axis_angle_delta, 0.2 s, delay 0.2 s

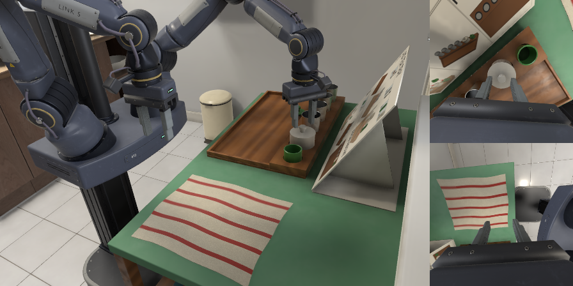R 381 -148 219, 0 0 -100, -100 -8 0, 49. L 575 229 104, 1 0 -100, -65 -76 0, 40. Base. Camera 889 -600 571, -53 68 -51, 82 56 -10

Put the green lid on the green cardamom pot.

right position: 0.0 0.0 0.0
left position: -2.8 5.7 2.3; rotation: -0.33 0.94 0.10 0.1
base: 0.0 0.0 0.0
